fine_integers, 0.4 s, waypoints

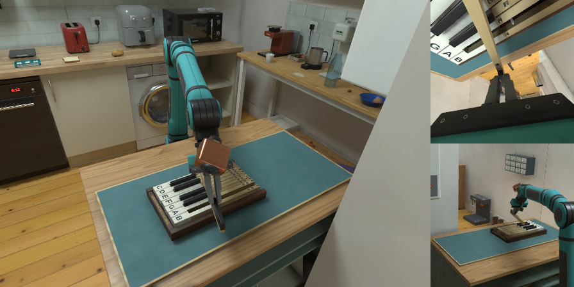R 881 -100 1013, 58 -5 -81, 10 100 1, 10. Camera 1342 -302 1520, -77 33 -55, 36 93 4
88086,-9977,101315,1271,25142,-277,1031

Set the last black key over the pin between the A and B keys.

85478,-9115,101348,9528,23605,-3096,30
